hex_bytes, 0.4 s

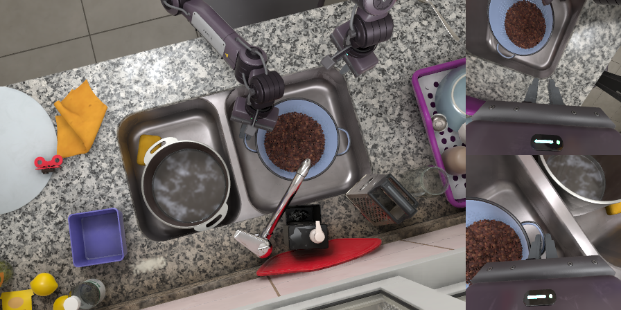R 45 1352 198, -21 89 -40, -96 -11 26, 8. L 266 1176 340, -6 100 -7, -51 3 86, 20. Camera 1449, 1 99 10, 100 -1 0

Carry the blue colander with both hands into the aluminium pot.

89880284C88883B6A0FFF84D80B9167F1827A74D04
